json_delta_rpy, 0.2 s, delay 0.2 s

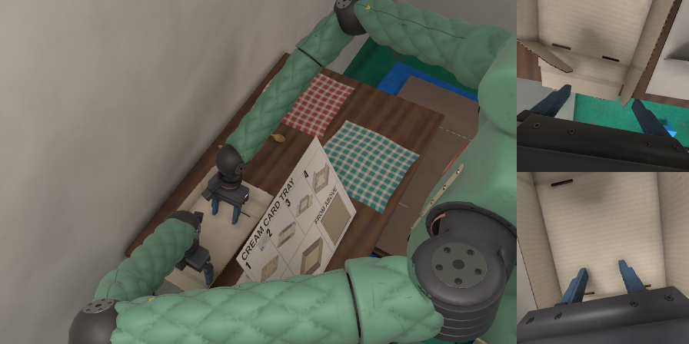R 694 -45 17, 0 26 -97, 100 0 0, 56. L 666 172 72, 0 0 -100, -100 5 0, 110. Base. Camera 136 738 1534, 29 -51 -81, -87 -49 -1

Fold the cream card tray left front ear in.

{"left": {"position": {"x": -4.1, "y": -0.1, "z": -11.1}}}
